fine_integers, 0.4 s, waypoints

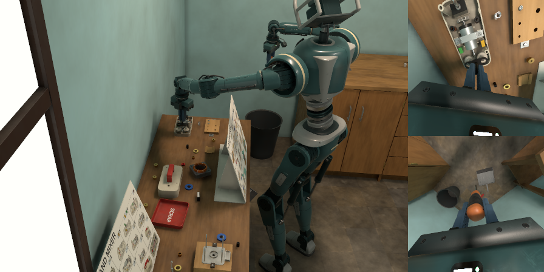R 499 -301 229, -1 -1 -100, -17 98 -1, 30. L 555 330 91, 0 -1 -100, -98 -19 0, 6. Base. Camera -844 1594 1275, 58 -59 -56, -70 -71 2
49877,-30076,22879,2727,-31229,192,3047,55544,32957,9095,24146,-19924,147,642,0,0,0

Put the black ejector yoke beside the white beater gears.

49864,-30093,22895,2727,-31229,192,0,55558,32950,8250,24158,-19925,151,43,-5,1,-3
